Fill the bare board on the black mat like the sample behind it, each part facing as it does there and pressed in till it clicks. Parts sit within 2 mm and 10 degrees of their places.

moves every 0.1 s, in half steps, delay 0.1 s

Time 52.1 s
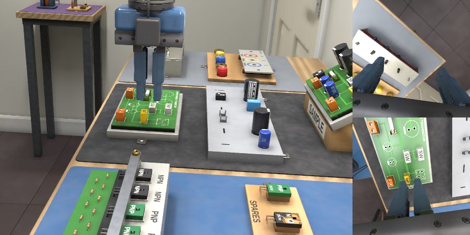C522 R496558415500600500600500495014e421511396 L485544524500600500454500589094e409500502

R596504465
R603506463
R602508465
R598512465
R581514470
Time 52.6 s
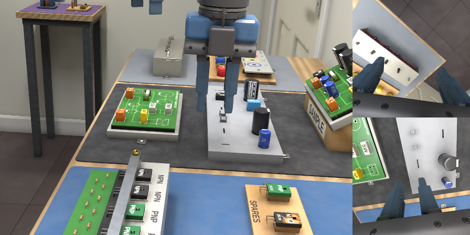C522 R523560406499600500600501495028e446506397 L485544524500600500454500589094e409500502

R564514476
R539510486
R517506493
R505502498
R500500500
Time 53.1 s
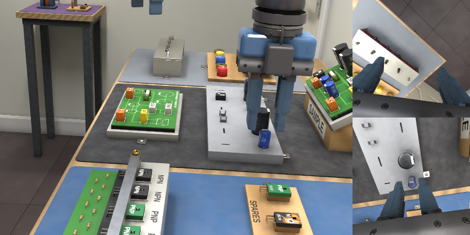C522 R535563401500600500600500495028e456503397 L485544524500600500454500589094e409500502

hold
hold
R500512500
R500524500
R500524500
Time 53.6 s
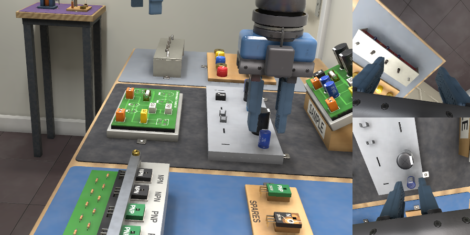C522 R535565401500600500600500495028e456503397 L485544524500600500454500589094e409500502

R500516500
R497508501
hold
R500500500
R500500500500500500472
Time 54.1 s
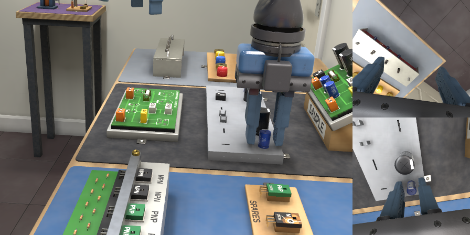C522 R535568401500600500600500495028e456503397 L485544524500600500454500589094e409500502

hold
hold
R500498500
hold
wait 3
R500490500
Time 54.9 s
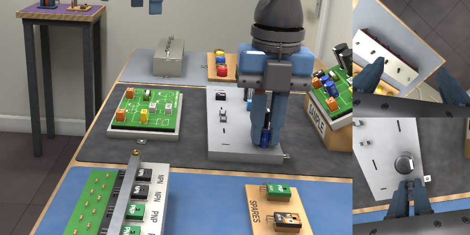C522 R535568401500600500600500495014e456503397 L485544524500600500454500589094e409500502

R497480501500498500500
R487470506500490500500
R472464511500476500500
R451466525500456500500
R429476536500436500500
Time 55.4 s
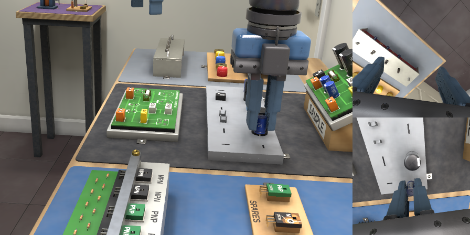C522 R531561403501600500600499509014e449505397 L485544524500600500454500589094e409500502

R416488544500424500500
R408496548499418502500
R406500549499414502500
R406502549499414502500
R406502547501416503500
